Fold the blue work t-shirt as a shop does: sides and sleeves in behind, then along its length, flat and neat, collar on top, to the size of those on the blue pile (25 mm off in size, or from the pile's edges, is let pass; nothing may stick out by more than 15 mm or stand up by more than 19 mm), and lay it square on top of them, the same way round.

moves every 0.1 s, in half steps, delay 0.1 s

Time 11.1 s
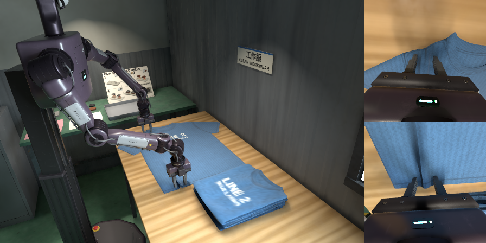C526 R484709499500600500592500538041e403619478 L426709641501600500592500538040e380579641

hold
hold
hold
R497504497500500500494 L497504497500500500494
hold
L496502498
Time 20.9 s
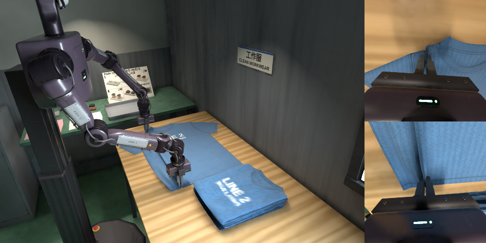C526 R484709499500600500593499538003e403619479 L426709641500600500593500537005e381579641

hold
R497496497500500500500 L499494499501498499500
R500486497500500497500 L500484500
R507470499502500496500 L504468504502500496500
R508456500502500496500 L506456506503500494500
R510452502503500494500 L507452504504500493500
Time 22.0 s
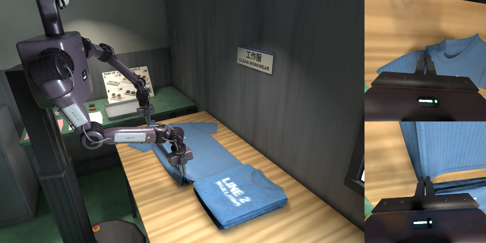C526 R490691501510599504592490538003e399621477 L431691644510599504592489538005e372567647

R520458506503500492500 L520456506504500493500
R521460508504500493500 L520460509504500493500
R518468507503500494500 L517468506503500494500
R513478505502500496500 L511478503502500496500
R506488500 L506488500
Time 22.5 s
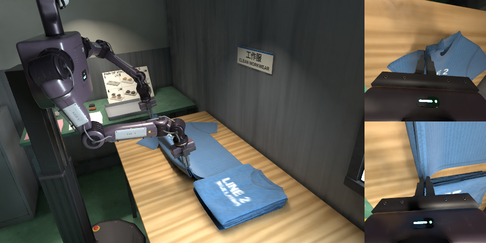C526 R495682503515599506591483537003e400620477 L436682646516599507591483538005e369563648

L500496500501500499500
L499498499
hold
hold
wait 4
R503490500500500497500 L500490500501500499500
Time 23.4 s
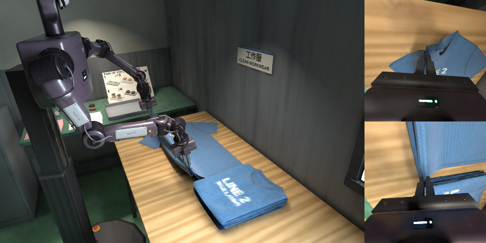C526 R495682503516599506591483537003e400620477 L437682646516598507591483538005e369563648

R507482502502500496500 L506480503
R513470502502500496500 L513470505502500496500
R518462505503500494500 L520462506502500493500
R524456508504500493500 L524454508504500493500
R527450508504500493500 L527450510504500493500
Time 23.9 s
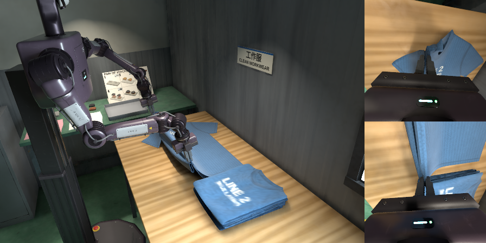C526 R499675504519598508590479537003e402620477 L441675648520598508590479538005e367560649

R530448508503500492500 L529448511503500492500
R531450509503500492500 L528448512503500492500
R531450512503500492500 L529450511504502493500
R531450512503500492500 L531450512504502493500
R532452511503500492500 L532452513503500492500
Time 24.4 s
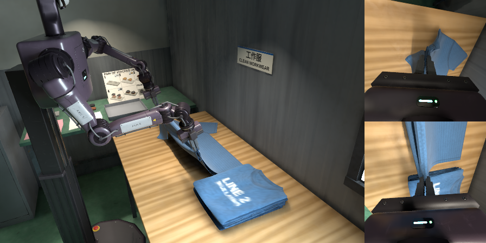C526 R508661508527596511589471537003e408617478 L449661651526596511589471536005e366556649

R532454511504500493500 L532452513503498492500
R534454512504500493500 L535452514504500493500
R535454514503500492500 L535454514504500493500
R538454514504500490500 L535454514503500492500
R537456512504500490500 L535456514503500492500
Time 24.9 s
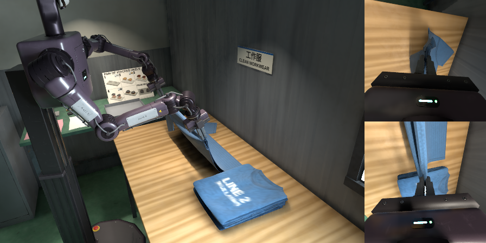C526 R518649512533593514586464536003e416613482 L459648655533593514586464535005e366555649

R532460511503500492500 L534460512503500492500
R529466511502500493500 L529466511504500493500
R521474508503500494500 L522472506503500494500
R513482505502500496500 L514480503
R506490500 L504490502501500499500
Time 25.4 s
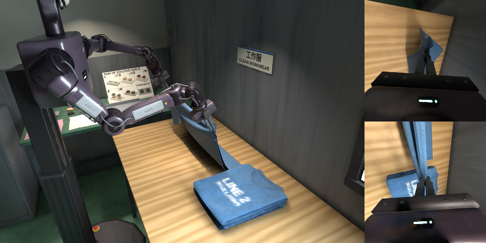C526 R527640516539591516584458535003e421609484 L468640659539591516584458534005e369556649

hold
hold
hold
hold
hold
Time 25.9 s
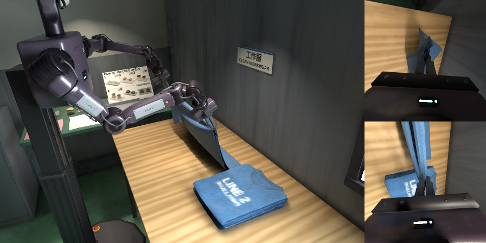C526 R527639516539591516584458535003e421609484 L468639659539591516584458534005e369556649

hold
hold
hold
hold
hold
